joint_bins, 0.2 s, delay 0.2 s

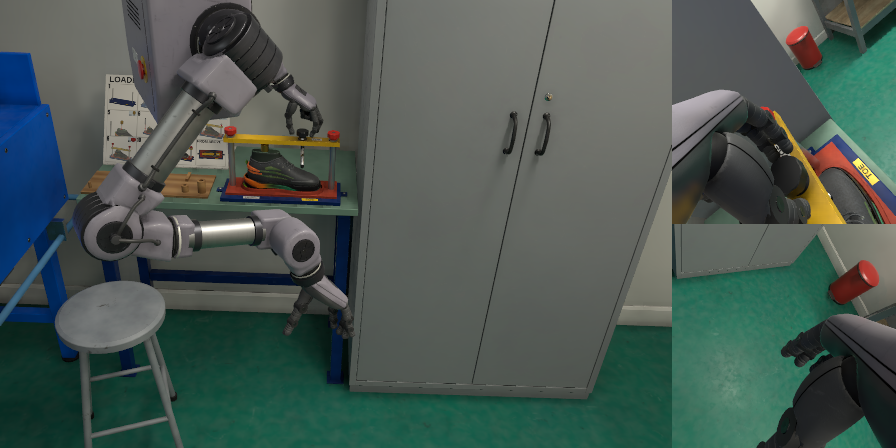R joints -50 6 130 0 -60 0, 142 -298 883, -28 -9 -96, 96 6 -29, 96, tips 15 -12 123, 26 105 124, 5 106 125, -16 106 122, -40 102 103. L joints -13 53 113 61 -56 -16, 420 416 993, -2 0 -100, -85 53 2, 46, tips 15 -16 124, 23 -77 125, 5 -77 125, -11 -41 63, -27 -38 57. Torso joints 599. Base. Camera -258 -1154 1691, 39 76 -51, 90 -43 4

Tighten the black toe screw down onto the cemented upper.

128 128 128 128 128 128 255 128 128 128 128 128 128 128 128 128 128 128 128 128 128 128 140 85 130 56 88 186 123 128 128 128 128 128 128 128 128 128 128 128 128 128 128 128 128 128 128 128
